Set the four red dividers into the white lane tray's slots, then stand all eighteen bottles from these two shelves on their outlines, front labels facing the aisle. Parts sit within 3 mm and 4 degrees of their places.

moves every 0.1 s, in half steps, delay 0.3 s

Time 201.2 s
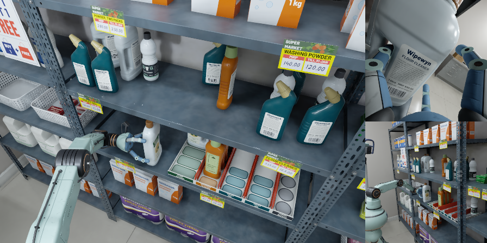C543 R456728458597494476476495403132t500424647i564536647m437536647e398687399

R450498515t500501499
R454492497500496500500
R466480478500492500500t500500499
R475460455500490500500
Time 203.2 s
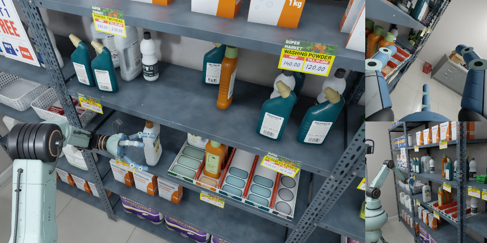C543 R465681411597497477477498403130t500427646i564536647m437536647e403623366

R557442436502506500500
R555442438502506500500
R555440438502506500500
R555440438502506500500
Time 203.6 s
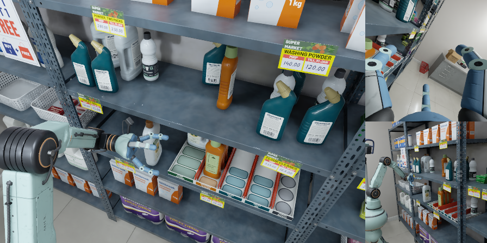C543 R477668396596499473473499404130t500427646i564536647m437536647e408613352

R555442438502506500500
R553444439502506500500
R548448445
R537460458500504500500
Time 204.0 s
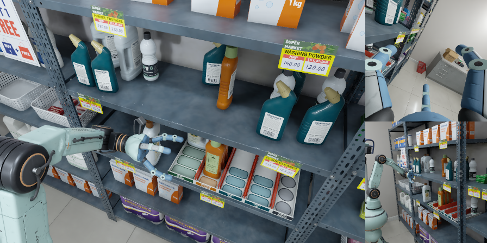C543 R489655382595499468468500405130t500427646i564536647m437536647e409606336

R525474473
R513488487
hold
hold
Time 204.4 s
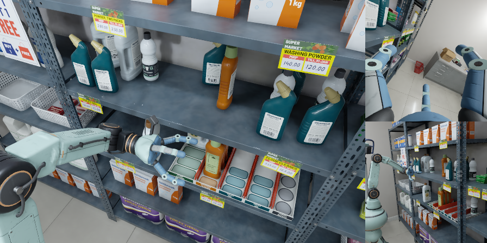C543 R499645371594500465465500406130t500427646i564536647m437536647e408603325

hold
B502497500
B507491500
R504500500 B513483500
B518477501
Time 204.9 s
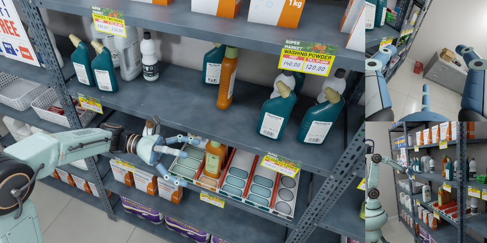C543 R500644370594500465465500406130t500427646i564536647m437536647e408602324

B520474501
B518476500
B514482500
B507490500
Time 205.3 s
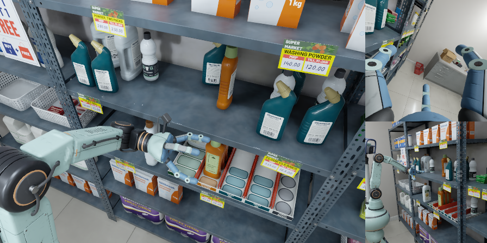C543 R509644372594500465465500406130t500427646i564536647m437536647e416602325

hold
hold
hold
hold
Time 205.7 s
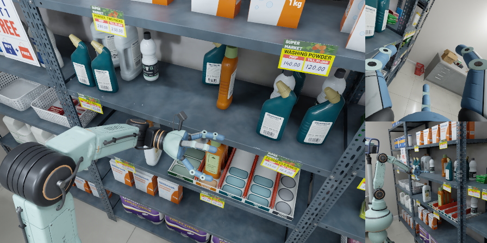C543 R519644374594500465465500406130t500427646i564536647m437536647e426602328

hold
hold
hold
R510500515t500507500i494497500m506497500
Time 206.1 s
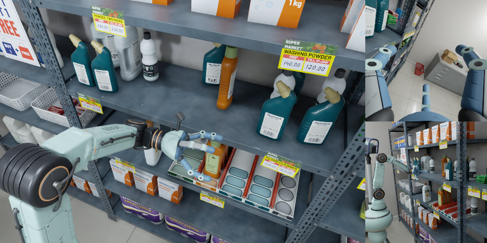C543 R517644374594500465465500406130t500427646i564536647m437536647e426602328

R527500533t500512500i489494500m510495500
R541502551t500511500m510495500
R549502564t500508500i496498500m508495500
R554502572t500505500i496498500m504498500
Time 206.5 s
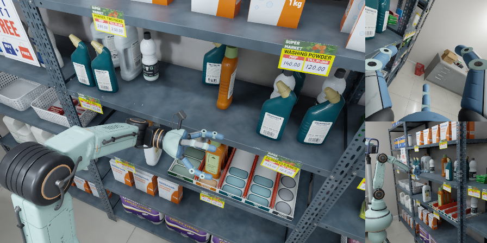C543 R519644376594500465465500406124t500430646i561535647m439535647e427603329

R556500573t500498501i495498500m503498500
R556500573t500508501i479488499m518489499
R556500573t500501500i498499500m501499500
R555502568t500507500i493496500m508496500
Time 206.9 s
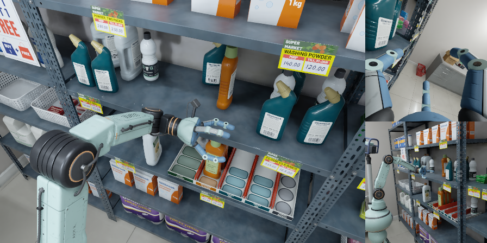C543 R530644390593500464464500407104t500441646i553530647m448530647e434607341

R552502562t500498499i509505500m492505500
R539500545
R525498529
R512498515t500499500
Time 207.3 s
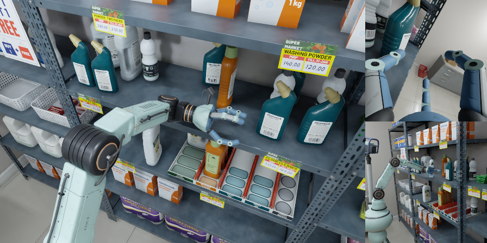C543 R543644405593500464464500407089t500444647i544525647m456525647e442616355

hold
hold
R500500500502500500500
R500500500
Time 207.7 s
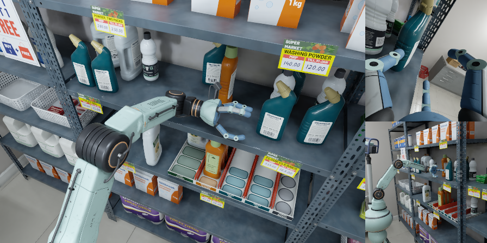C543 R548644411594500465465500406099t500442646i550529647m450529647e447622361

hold
hold
R517500514
R535500530
R548502537498500500500
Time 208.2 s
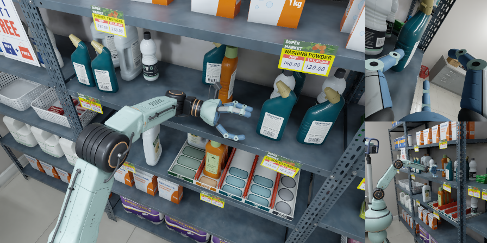C543 R548644411594500465465501406100t500442647i550529647m450529647e447621361

R555502534
R557502516
R555500498
R552498486
